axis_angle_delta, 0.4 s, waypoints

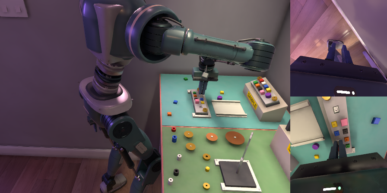R 372 -173 852, 0 0 -100, -81 58 0, 5. L -8 320 403, -2 -1 -100, 100 1 -2, 21. Base. Camera -357 -784 1454, 45 69 -57, 84 -54 1

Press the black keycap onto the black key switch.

right position: 2.4 1.0 1.6; rotation: 0.03 0.01 -1.00 6.0; gripper: 2.7
left position: 0.1 -0.1 0.1; rotation: -0.21 -0.36 -0.91 0.6
base: 0.0 0.0 0.0
